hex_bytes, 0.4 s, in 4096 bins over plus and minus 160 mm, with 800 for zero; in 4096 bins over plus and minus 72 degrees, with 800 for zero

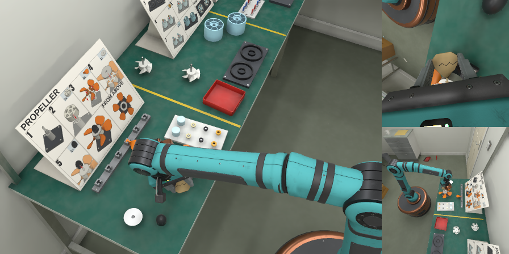R -8 1052 526, 41 91 8, -89 42 -16, 51. Camera 1920, 2 81 58, 100 -2 0

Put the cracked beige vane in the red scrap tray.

8067ED7D6800800800A12
